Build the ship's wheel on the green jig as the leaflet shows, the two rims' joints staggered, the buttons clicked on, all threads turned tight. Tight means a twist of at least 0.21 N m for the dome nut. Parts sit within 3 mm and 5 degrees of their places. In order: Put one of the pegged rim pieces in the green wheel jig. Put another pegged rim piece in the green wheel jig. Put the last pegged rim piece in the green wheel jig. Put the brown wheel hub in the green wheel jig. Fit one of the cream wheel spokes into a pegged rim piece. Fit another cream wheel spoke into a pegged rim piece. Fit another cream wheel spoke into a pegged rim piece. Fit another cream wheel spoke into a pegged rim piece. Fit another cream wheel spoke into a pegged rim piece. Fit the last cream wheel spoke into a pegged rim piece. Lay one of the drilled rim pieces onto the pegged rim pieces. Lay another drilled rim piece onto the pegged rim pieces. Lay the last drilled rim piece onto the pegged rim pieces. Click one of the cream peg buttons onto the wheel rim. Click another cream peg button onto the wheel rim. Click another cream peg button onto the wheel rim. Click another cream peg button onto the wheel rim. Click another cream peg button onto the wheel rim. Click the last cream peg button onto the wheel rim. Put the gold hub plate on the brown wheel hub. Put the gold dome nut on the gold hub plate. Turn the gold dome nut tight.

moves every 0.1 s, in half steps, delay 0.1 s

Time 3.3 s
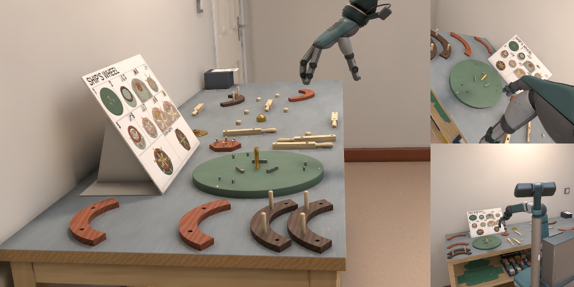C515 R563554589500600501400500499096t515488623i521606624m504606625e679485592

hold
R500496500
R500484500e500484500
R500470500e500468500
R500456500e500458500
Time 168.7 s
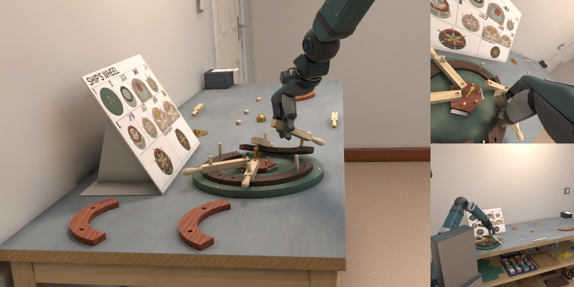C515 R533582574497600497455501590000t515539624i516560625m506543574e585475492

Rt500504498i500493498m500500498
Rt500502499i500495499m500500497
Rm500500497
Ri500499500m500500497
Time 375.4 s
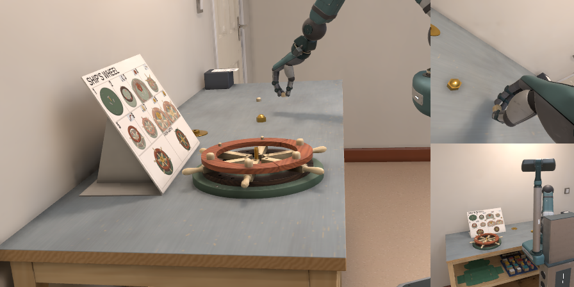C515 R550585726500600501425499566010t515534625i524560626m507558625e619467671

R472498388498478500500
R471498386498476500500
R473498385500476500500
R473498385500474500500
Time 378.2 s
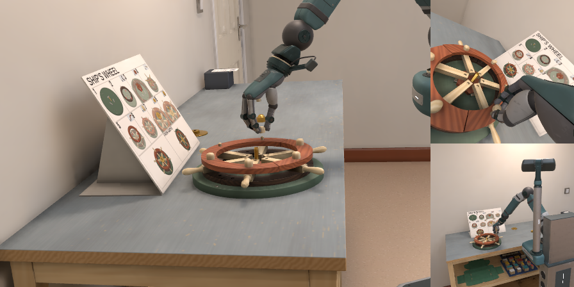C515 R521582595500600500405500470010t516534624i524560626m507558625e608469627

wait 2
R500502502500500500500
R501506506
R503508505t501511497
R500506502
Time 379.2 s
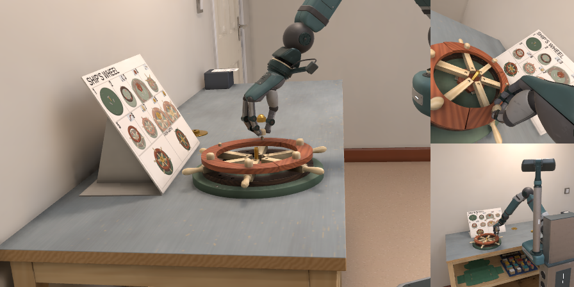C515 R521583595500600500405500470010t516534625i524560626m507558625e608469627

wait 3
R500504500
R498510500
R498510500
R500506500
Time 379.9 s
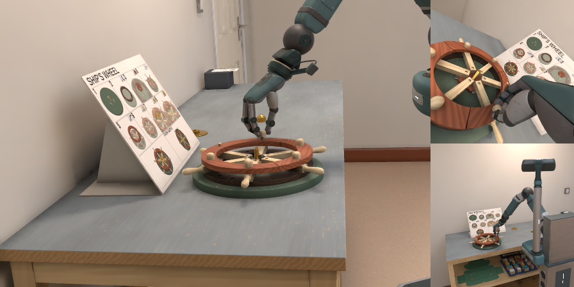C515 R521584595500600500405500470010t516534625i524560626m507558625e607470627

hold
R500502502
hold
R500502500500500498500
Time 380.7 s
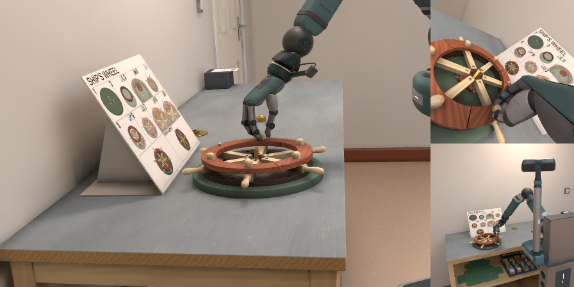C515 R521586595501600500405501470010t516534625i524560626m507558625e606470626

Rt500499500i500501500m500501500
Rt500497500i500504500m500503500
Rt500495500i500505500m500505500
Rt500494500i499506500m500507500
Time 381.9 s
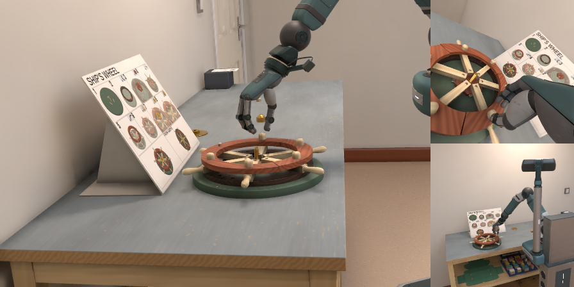C515 R518582594501600500405500470023t516528625i524565625m507565625e607470627

R493510498
R500514500
R500518500t500501500
R500522500
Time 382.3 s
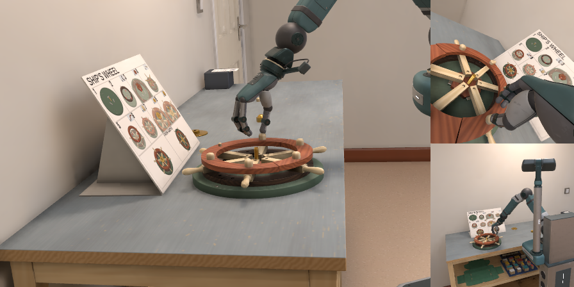C515 R517583594501600500405500470024t515527625i524565625m507565625e605471626

R500524502t500502500
R500526502t500502500
Rt500502500
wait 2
R502484516500502500500t499496500i500505500m500505500
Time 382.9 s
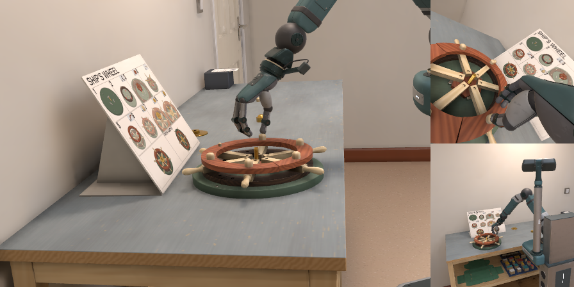C515 R517583594501600500405501470023t515528624i524565625m507565625e604472626

R504450538500506500500
R506450571499514502500t500495500
R513482600499520502500t500498500
R510506613500522500500
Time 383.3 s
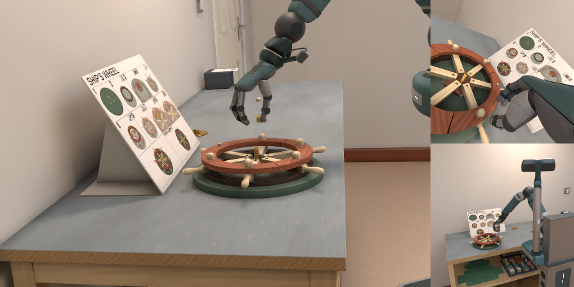C515 R518576601502600500403501475031t515524624i524570625m507570625e609468630

R509508617500522500500
R511508619500522500500
R511508619500524500500
R511508619502524500500
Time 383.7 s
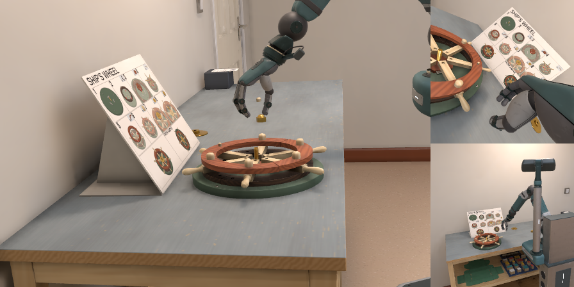C515 R520578625501600499400501491032t515523624i524570625m507570625e612465637

R511508619502524500500
R512508621502524500500
R512508621500524500500
R512508621500526500500
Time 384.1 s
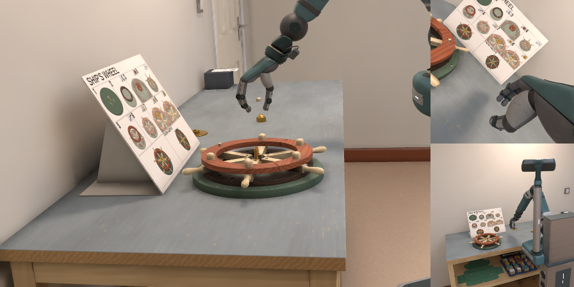C515 R522580649501600499400501509032t515523624i524570625m507570625e613465645

R512508621500524500500
R512508621502524500500
R514508620502524501500
R514508620502524501500
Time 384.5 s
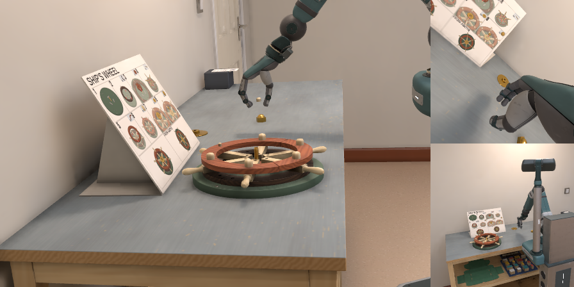C515 R525581673501600499404502527032t515523624i524570625m507570625e613466653

R514508620502524500500
R513508618500522500500
R513508618502522500500
R513508618502522500500
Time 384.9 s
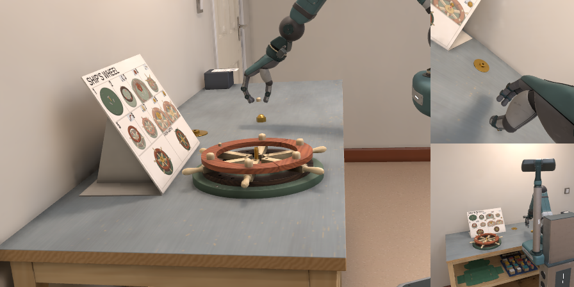C515 R527583697501600499410501543032t515523624i524570625m507570625e611468661

R513508618502520500500
R513508618502520501500
R515508618502520501500
R515508618500518500500
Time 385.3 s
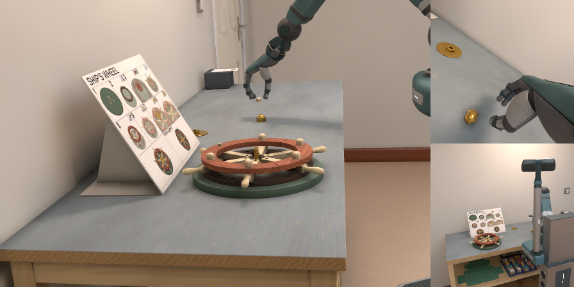C515 R529585721501600499417501556032t515523624i524570625m507570625e609473671

R513508616500518500500
R515508616502516500500
R515508618502516501500
R515508616502516501500
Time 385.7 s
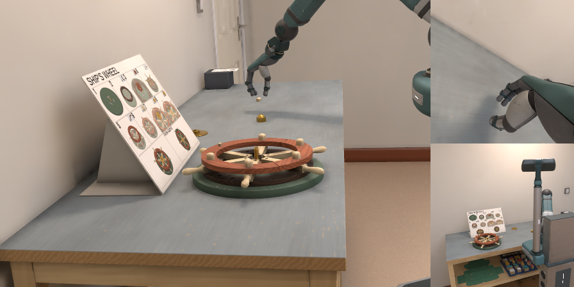C515 R532586745501600499426501567032t515523624i524570625m507570625e608480682

R514508614500516502500
R514508614500514500500
R515508616502512500500
R513508616502512501500
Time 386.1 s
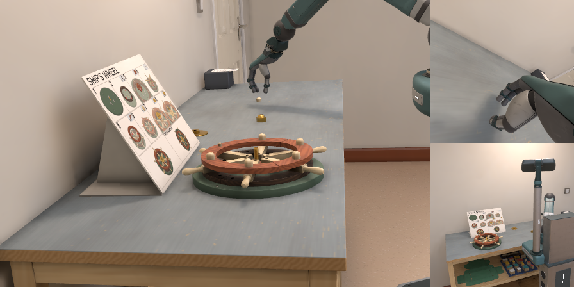C515 R534588769501600499434501575032t515523624i524570625m507570625e607491694

R514508612502512501500
R511508592500510502500
R508506572500508502500
R507502552
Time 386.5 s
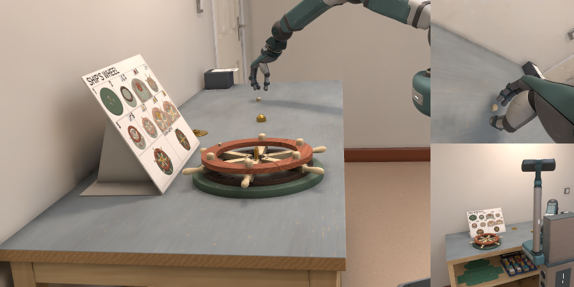C515 R537590792501600499440501580032t515523624i524570625m507570625e606507705

R505502538502502500500
R503500520
R502500508
hold
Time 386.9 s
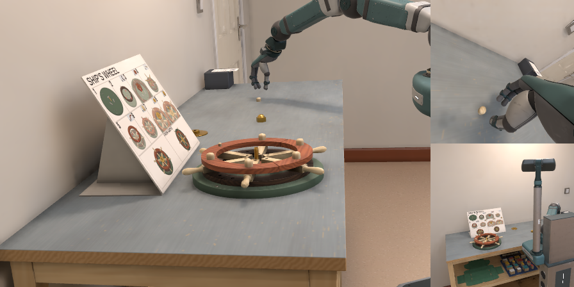C515 R538590800501600500442501582032t515523624i524570625m507570625e606516709

hold
hold
hold
R487520489
R477540481500498502500
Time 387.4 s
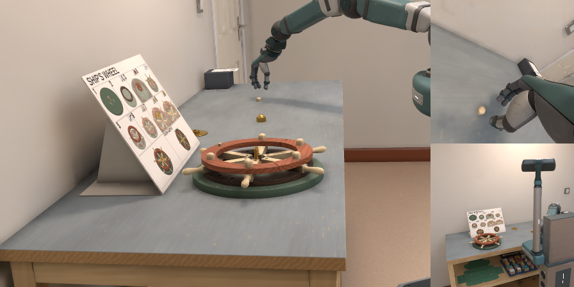C515 R538590800501600500442500582032t515523624i524570625m507570625e606516709

R481546482500496500500
R492534492
R497524497
R498516499
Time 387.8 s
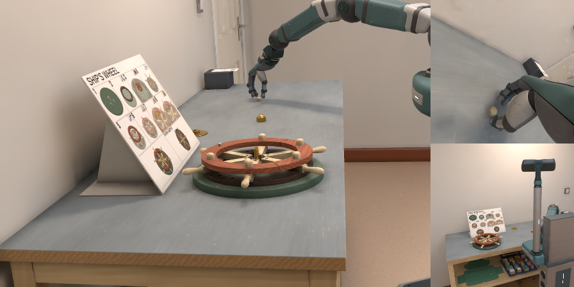C515 R534598797500600500441500581032t515523624i524570625m507570625e604520708

R498510499
R500506500
hold
hold
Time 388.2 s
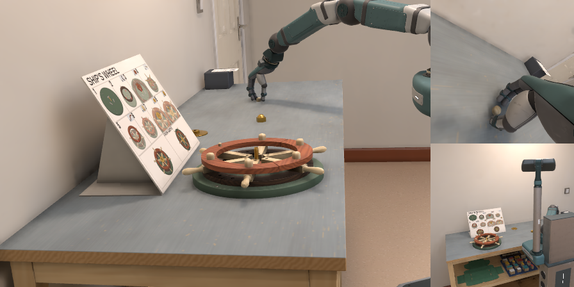C515 R534601797500600500441500581032t515523624i524570625m507570625e604521709

hold
Rt500505500i500496500m500495500
hold
Rt500505500m500495500
Rt500504500i500496500m500495500
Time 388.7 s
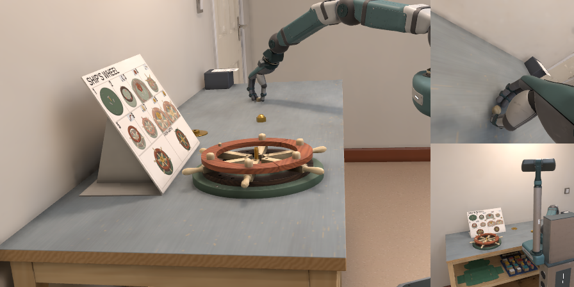C515 R534601797500600500441500581025t515527624i524567625m507566625e604521709

Rt500504500i500496500m500495500
Rt500504500i500496500m500495500
Rt500504500i500496500m500495500
Rt500504500i500496500m500495500
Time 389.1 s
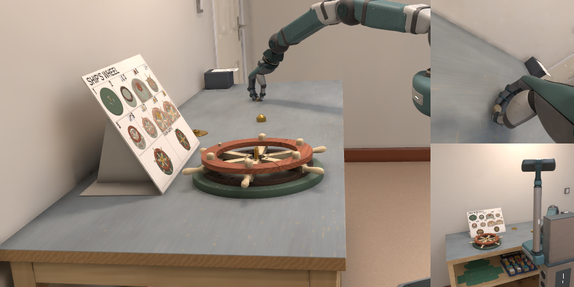C515 R534601797500600500441500581015t515532624i524563625m507560625e604521709

Rt500502500i500496500m500495500
Rt500501500i500499500m500499500
Rt500505498m499498498
Rt501510497i499498499m499497498
Rt501512496i499496498m499495497
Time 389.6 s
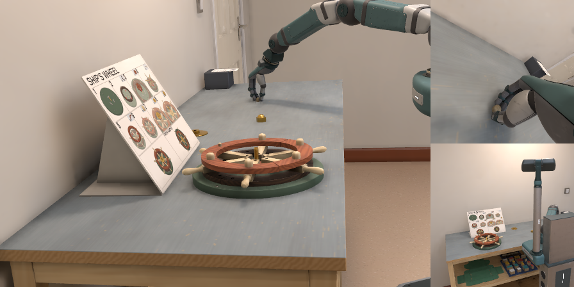C515 R534601797500600500441500581012t515532625i524560625m507558626e604521709

Rt501510497m500495498
R500480500i499495498
R500446500
R498424482500498500500
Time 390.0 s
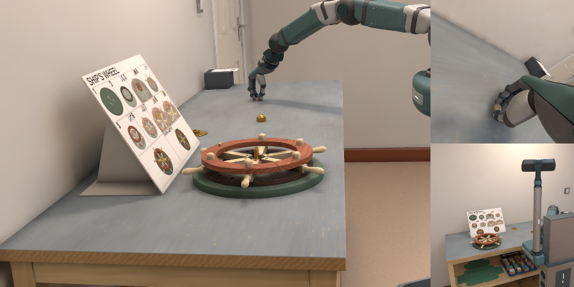C515 R534600797500600500441500581010t515535624i524561625m506557625e604520708

R492426451500494500500
R485448423500492500500
R482474404500490500500
R479494394498488499500
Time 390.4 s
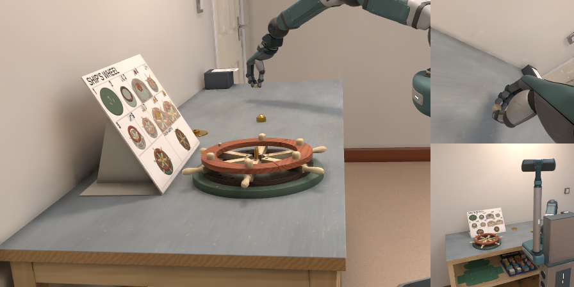C515 R532586788500600500438500578010t515534624i524561625m506557625e605505702

R479498392498486499500
R479498392500486498500
R478498390500484500500
R476498390500484500500
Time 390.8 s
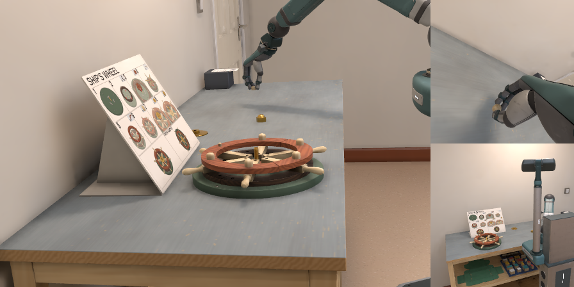C515 R529585766500600500431500572010t515534624i524561625m506557625e605491692

R476498390498484500500
R476498390498484499500
R476498390498484499500
R476498390500484500500
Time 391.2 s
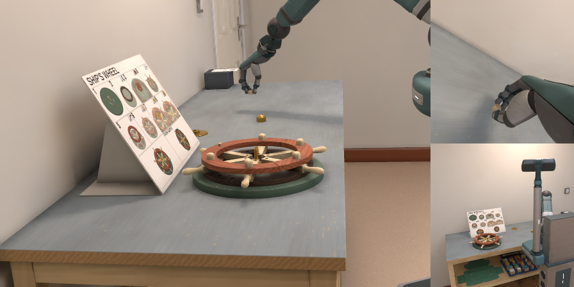C515 R524584743500600500423500563010t515534624i524561625m506557625e605482681

R478498390500482500500
R478498390500482498500
R476498389498482500500t500509498
R476498389500480500500
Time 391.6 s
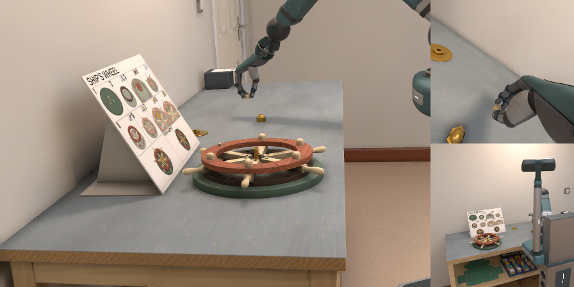C515 R520584721500600500415500553010t515534624i524561625m506557625e605477672

R478498388500480500500
R478498390498480500500
R478498388498480499500
R476498389500478498500
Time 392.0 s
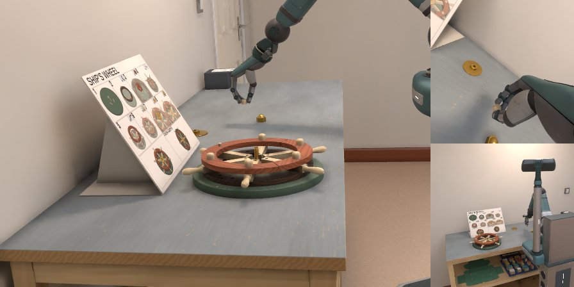C515 R516584698500600500408500540010t515534624i524561625m506557625e605473663

R476498389500478500500
R478498388498480500500
R480498388498480500500
R478498388500478500500
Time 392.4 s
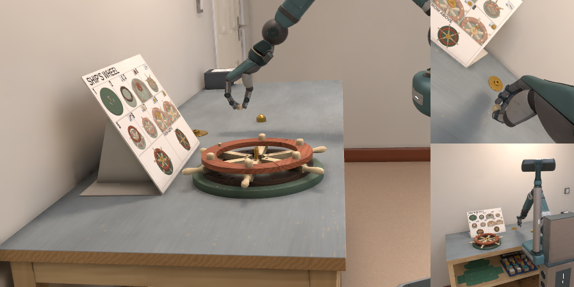C515 R511583675501600500403500525010t515534624i524561625m506557625e603472655

R478498388500478500500
R478498388500478500500
R480498388498480500500
R480498388498480500500
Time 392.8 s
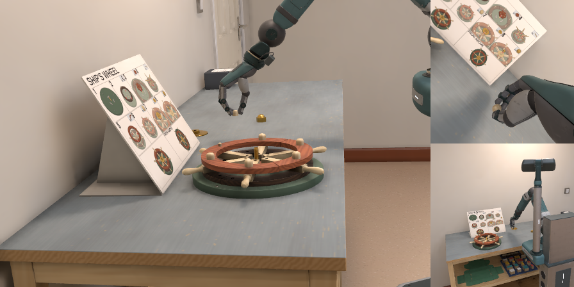C515 R507583653501600501400500509010t515534624i524561625m506557625e602472647

R480498388500480500500
R480498388500480500500
R480498388500480500500
R480498388500480500500
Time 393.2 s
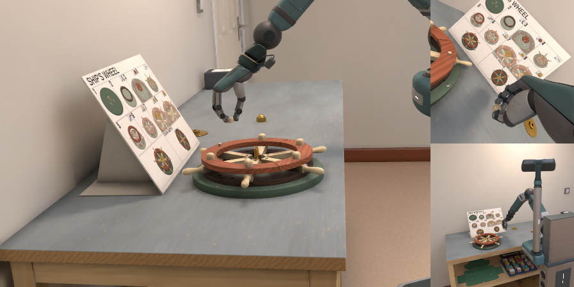C515 R502582630501600500400501494010t515534624i524561625m506557625e599474639

R480498388500480500500
R480498389498482500500
R481498391498482500500
R483498401499484502500
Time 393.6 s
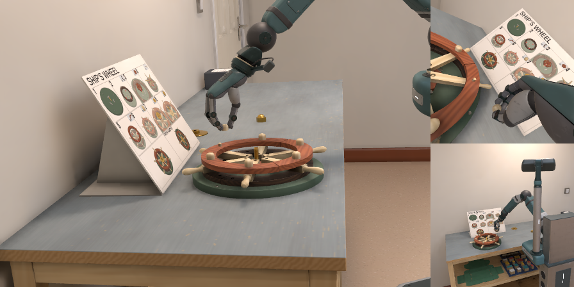C515 R498582607501600501402501480010t515534624i524561625m506557625e596478630

R488498420499488502500
R491500440498492500500
R493500456500494500500
R495500470500496500500
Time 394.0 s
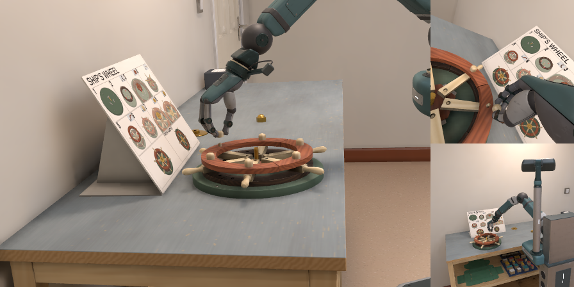C515 R495582590500600500404500471010t515534624i524561625m506557625e593482623

hold
hold
R502500500
hold
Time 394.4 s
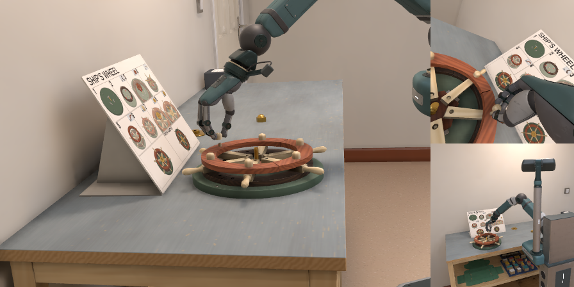C515 R494582586500600500405500469010t515534624i524561625m506557625e592483622

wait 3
R501502504
R504504507
R503506505t500509497i499494499m500497499
R500506502
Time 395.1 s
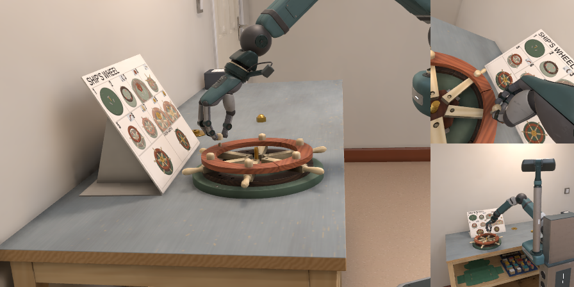C515 R495582587500600500405500469010t515534624i524561625m506557625e593483622

hold
R500502500
hold
hold
